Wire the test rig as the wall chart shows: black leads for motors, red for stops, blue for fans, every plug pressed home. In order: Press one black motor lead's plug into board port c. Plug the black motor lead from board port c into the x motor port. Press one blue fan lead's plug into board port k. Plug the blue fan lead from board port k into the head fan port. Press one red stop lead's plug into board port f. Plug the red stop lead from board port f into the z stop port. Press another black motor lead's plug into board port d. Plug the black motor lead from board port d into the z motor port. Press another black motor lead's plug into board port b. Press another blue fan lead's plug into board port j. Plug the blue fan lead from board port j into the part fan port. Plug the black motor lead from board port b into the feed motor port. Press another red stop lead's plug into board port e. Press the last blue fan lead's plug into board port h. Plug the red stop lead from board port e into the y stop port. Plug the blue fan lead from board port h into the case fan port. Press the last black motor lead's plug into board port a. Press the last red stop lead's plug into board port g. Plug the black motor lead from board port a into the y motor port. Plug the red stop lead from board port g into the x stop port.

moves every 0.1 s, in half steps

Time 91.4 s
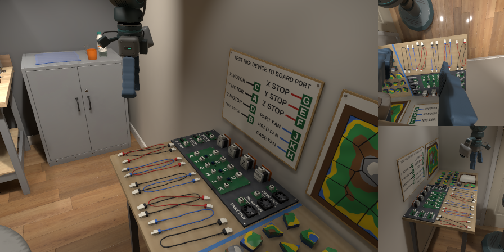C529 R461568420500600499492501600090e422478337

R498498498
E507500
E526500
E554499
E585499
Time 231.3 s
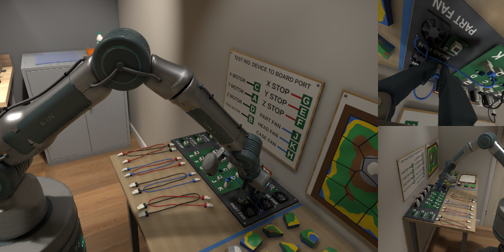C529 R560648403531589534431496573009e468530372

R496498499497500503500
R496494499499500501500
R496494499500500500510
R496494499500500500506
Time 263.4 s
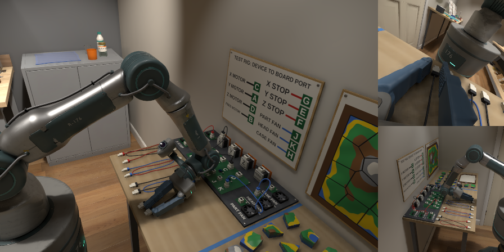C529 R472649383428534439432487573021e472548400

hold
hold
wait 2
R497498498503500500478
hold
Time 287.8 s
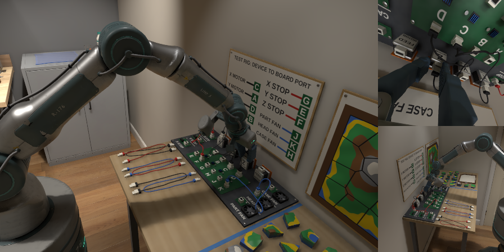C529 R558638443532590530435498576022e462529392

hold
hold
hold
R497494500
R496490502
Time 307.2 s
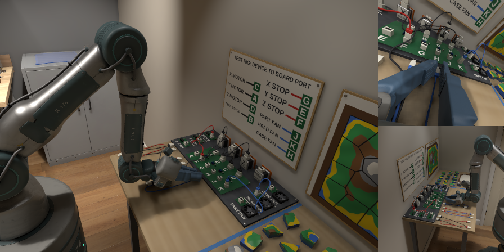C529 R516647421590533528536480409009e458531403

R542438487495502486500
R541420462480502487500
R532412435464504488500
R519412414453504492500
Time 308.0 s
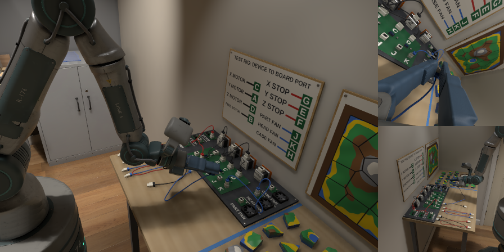C529 R527618395594534509531431434009e439507380

R509458437448494503500
R510466448448490506500
R510474457449488508500
R505480468451484511500
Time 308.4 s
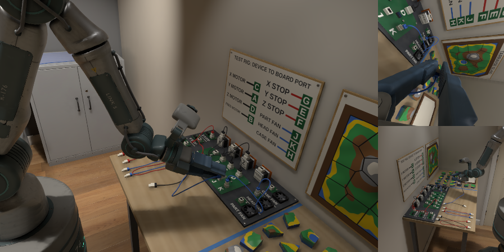C529 R529612385591541502539414467009e430501373

R499484478452482512500
R496488485454478512500
R493494491454476513500
R491498498456474515500
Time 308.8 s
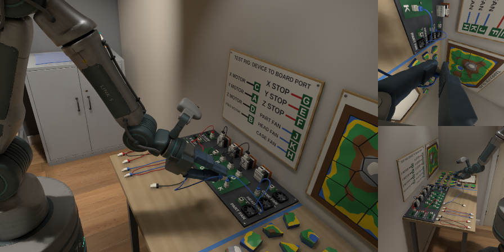C529 R529611382587550501549413503009e423499370

R493500506458472514500
R493504510460470514500
R494508516460468513500
R495508520462466514500
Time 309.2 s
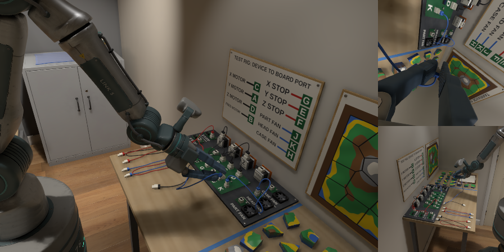C529 R528612384581558504553424539009e421498369

R498510525463464515500
R498512527464462514500
R498514531466460513500
R500514535468460514500
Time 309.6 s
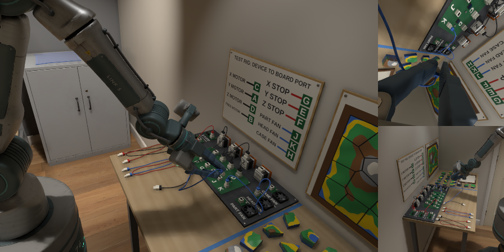C529 R528615390573568509544443569009e421498370

R501516536469460512500
R502518538471458511500
R501518538473458512500
R499514532478464509500
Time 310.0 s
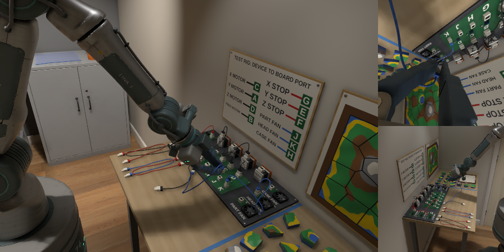C529 R528619398564576514525463589009e425499371

R500510526484474506500
R499508520488478505500
R501508518490480505500
R500506518490480503500
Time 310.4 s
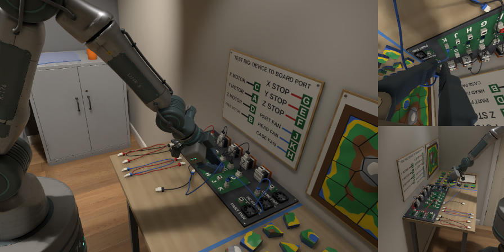C529 R529622402558580517511472595009e428501373

R500504516492482503500
R498504512492484503500
R500506512493486503500
R500506514493486503500
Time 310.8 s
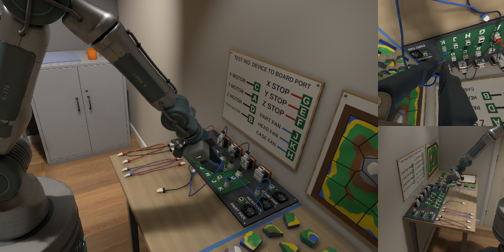C529 R529624405555582518501478598009e430502374

R499506514493486503500
R498508518491478504500
R500514529484466507500
R501522537482456508500
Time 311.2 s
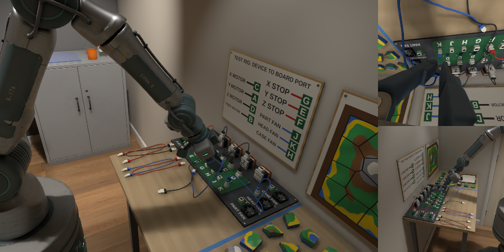C529 R529627410547586520482487598009e434503375

R501528540481452507500
R502528537483450507500
R501526533483452508500
R500528527487454509500
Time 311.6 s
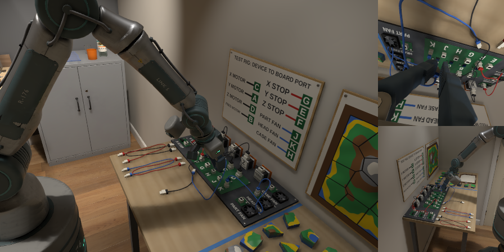C529 R530633417535591524450496587009e441508379

R498526520490460506500
R498526513494470505500
R497530508496486505500
R499530504497496503500
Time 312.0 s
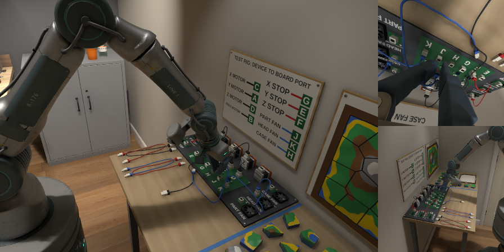C529 R530640420526593525436497577009e447513381

R500520500499498501500
R499510499
R497506497
R499504499
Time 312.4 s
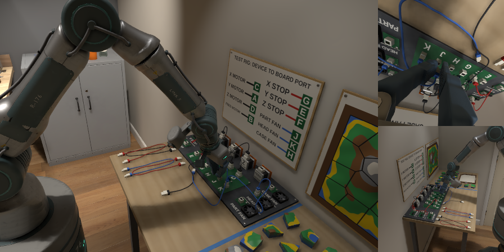C529 R530643420526593525435497576009e450514382

hold
hold
R497498497
hold
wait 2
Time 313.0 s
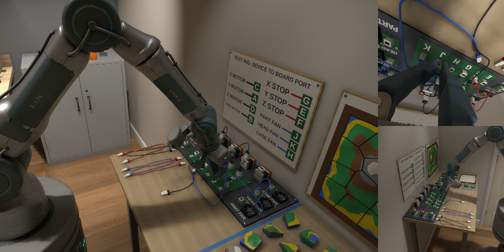C529 R530643420526593525435497576009e450515382

R497500497503498500500
R497504497504494501500
R498508496504494501500
R500508497
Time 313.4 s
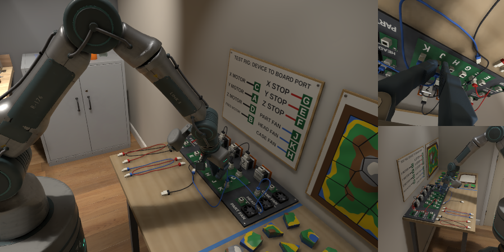C529 R530644420524593528433495574009e451515381

R499506499
R499504499
R499504499
R499504499
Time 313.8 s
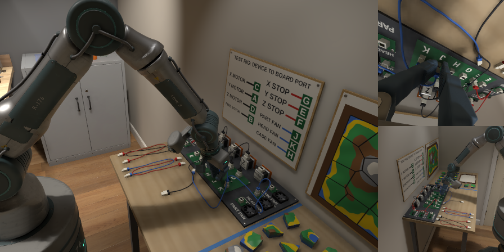C529 R530646420524593528433495574009e452516382

R497504497
R497506497
hold
hold
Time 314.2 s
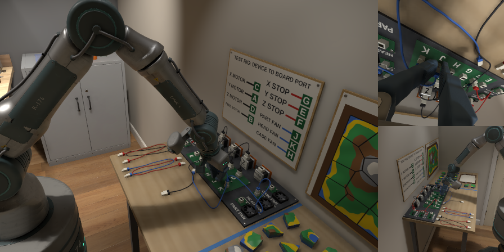C529 R530646420525593528433495574009e452516382

R499510499
R499518499
R499524499497500503500
R499528499497500506500
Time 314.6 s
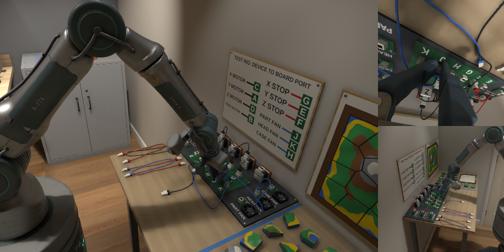C529 R530648420525593528433495574009e453517382

R499528499
R497526497
hold
hold
hold
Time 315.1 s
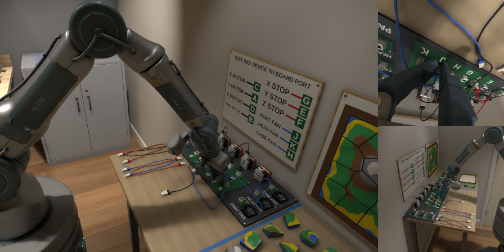C529 R530648420525593528433495574009e454518382

R497510497
R499498499
R499494499499500501500
R499494499500500497510
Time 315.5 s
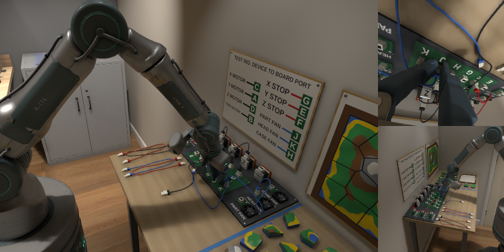C529 R530648420523593527433495574009e453517382

R499494499500500497506
hold
R499494499
hold
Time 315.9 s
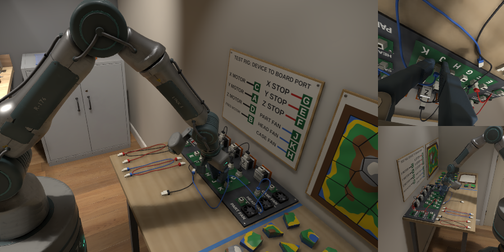C529 R530647420524593527433496574015e453517382

R497494500
R494488500
R492474497
R490458493500502503500
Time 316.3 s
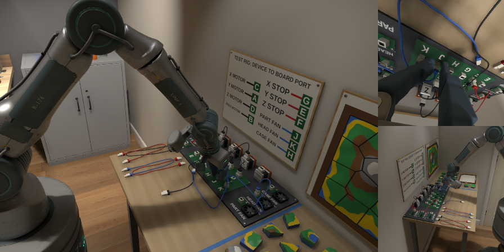C529 R529644420524593527433495574015e452516382

R486432488494502514500
R480414486487504529500
R472410482476506544500
R466420479469508556514
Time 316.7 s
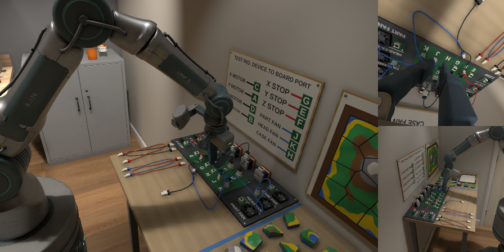C529 R525628417502599516438489577015e447512381

R458440482467508561500
R449464482466510563500
R437488482467510564500
R426506479466508564500
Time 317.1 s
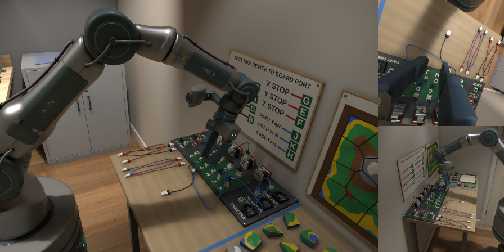C529 R515622414460592495450483585029e457522386

R413526479467508565500
R402542476468508565500
R401558472470508559500
R406566473474508552500
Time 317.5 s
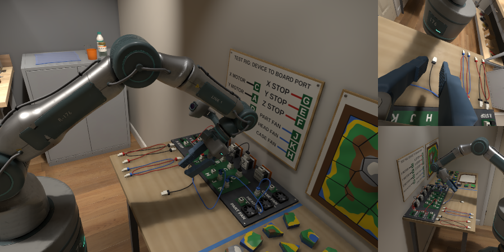C529 R496631409426564481462484591029e468536392

R424566478481506540500
R444560483485504528500
R466548488491502515500
R479536492
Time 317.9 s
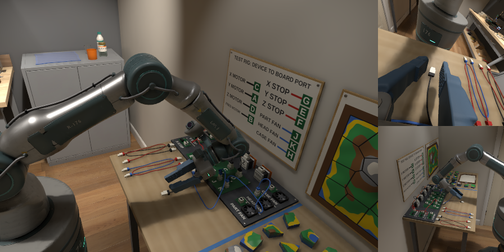C529 R486643406415548477467487594029e474548395

R491522494
R494510497
R496504497502500500500
hold
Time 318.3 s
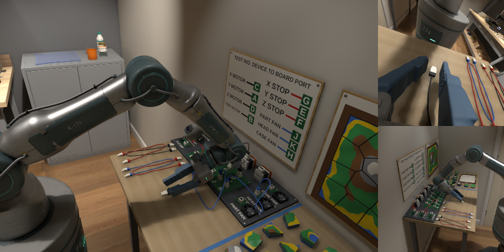C529 R485646406415548478467486593029e475549395

hold
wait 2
R498500498500500498492
R497504495503498496500
R497508493505498495500
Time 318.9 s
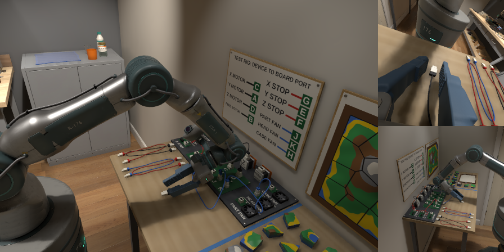C529 R485646405416549478467485593027e475549395

R495510495505498497500
R495508495
R492510497
R494508497
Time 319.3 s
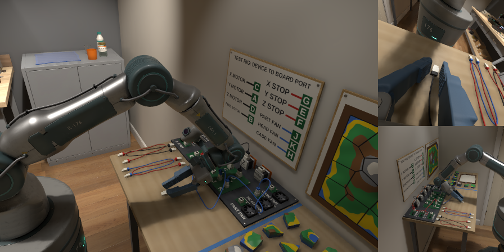C529 R484649405416550478466484593021e475549394

R494506497
R494504497
R494504497
R494506497
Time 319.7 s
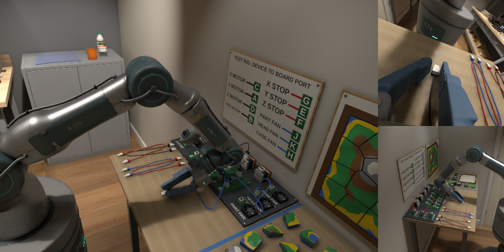C529 R483650405416550478466484593021e475549395

R494506497
R498498500
hold
hold
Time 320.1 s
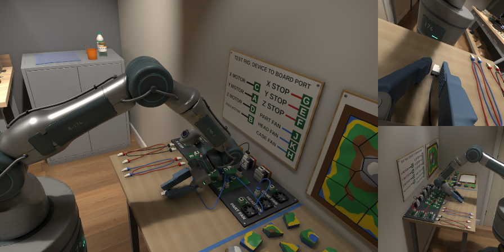C529 R483650405417550478466485593021e475549395

hold
hold
hold
R498498498500500500479
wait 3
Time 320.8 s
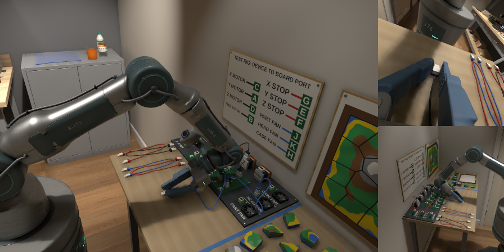C529 R483650405417550478466484593015e475550395

R498498498
hold
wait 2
R498494498
R496488497
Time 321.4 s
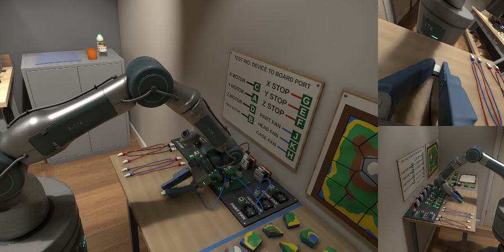C529 R484650405416550478466484593014e475550395

R492486490500496498500
R485486481500490498500
R477488469500480500500
R470492459500474500500
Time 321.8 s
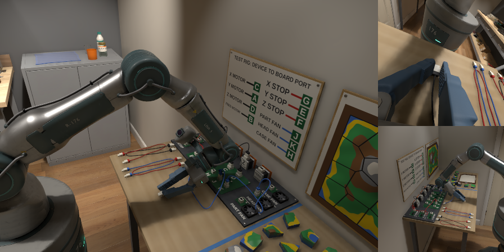C529 R480648400419551470457484589014e473546395

R465496452500468500500
R463498449500468500500
R468502454500472500500
R475506463500478500500
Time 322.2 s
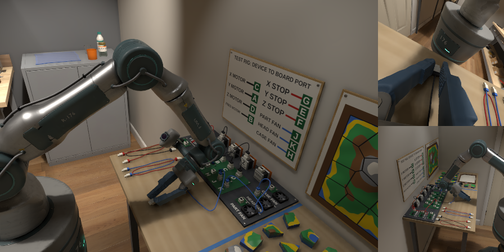C529 R474648391427551454440484578014e469540396

R483508476498484499500
R489508487
R494506494500496500500
hold
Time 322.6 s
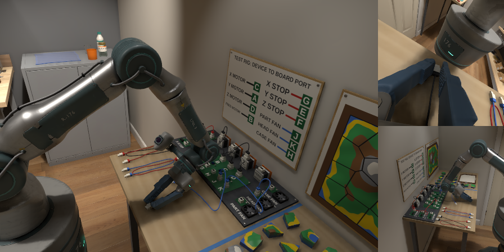C529 R472650388430551450435484574014e468539398

R498500499
hold
hold
hold
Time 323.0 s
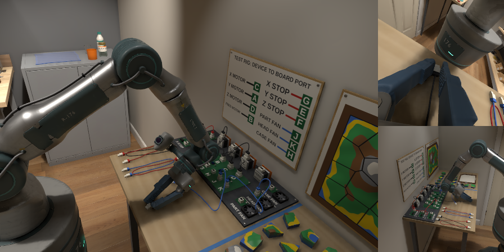C529 R472650389430551450435484574014e468539398

R499498497500500500510
R499498497500500500506
hold
hold
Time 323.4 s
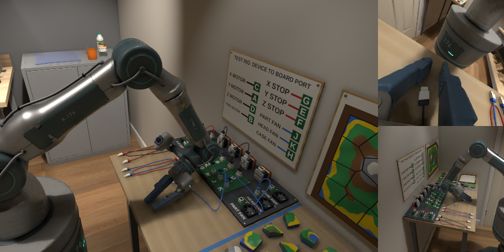C529 R472650389430550450435484574020e468540398

hold
R496496500
R495492501
R496478502500504500500
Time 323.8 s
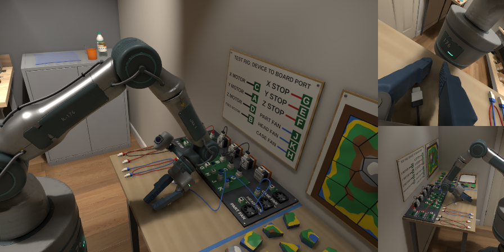C529 R472649389430550450435484575021e467539398

R500462504502508501500
R511448513502524504500
R521442528501540507500
R534450544501556512500
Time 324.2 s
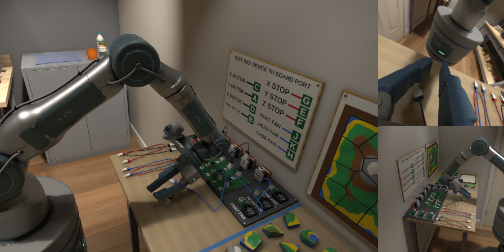C529 R475639393420548465452482586021e468536393

R542462557501566513508
R549476563501570513500
R552488565502572514500
R549500564502570514500
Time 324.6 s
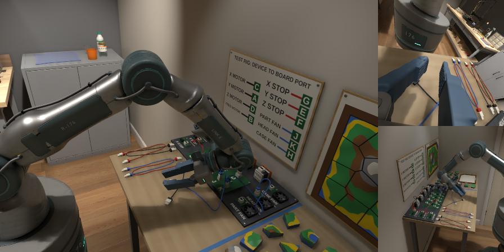C529 R485635407409540509500479598029e475543385

R547508559501566512500
R541514550502558510500
R533518539503548508500
R521524526501534506500
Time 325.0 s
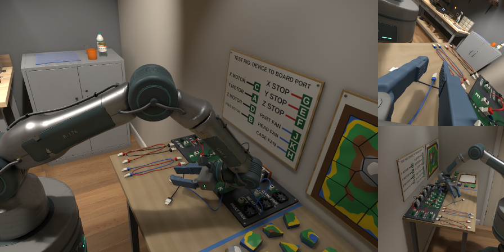C529 R493639416416534542537480591029e480550378

R511526515499520503500
R503522508500510500500
R498512504
R494504502
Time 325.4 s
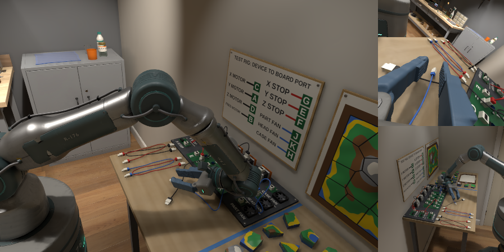C529 R494643418419534547543481588029e482552376

R496500501
hold
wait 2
R497500499500502500492
R497504502499506498500
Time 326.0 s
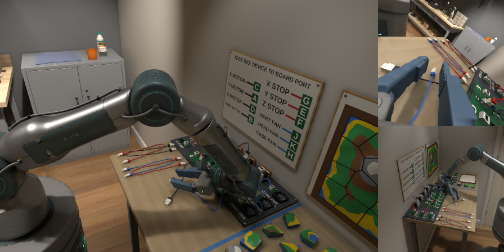C529 R494643418419534547543481588029e482552376

R495508503498510497500
R493508505497510495500
R492508503498508497500
R494508502
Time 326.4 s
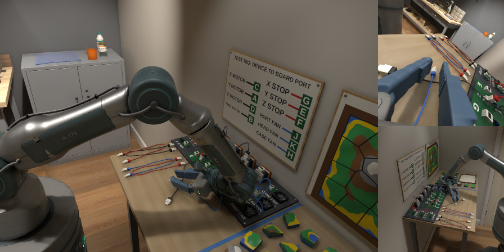C529 R493645419423536552548481585021e481550376

R494508502
R492508503
R491508505
R491508502
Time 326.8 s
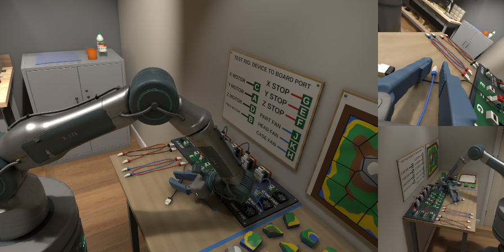C529 R492648420423536552549481585021e481551376

R493506501
R493504501
R494504502
R494506502
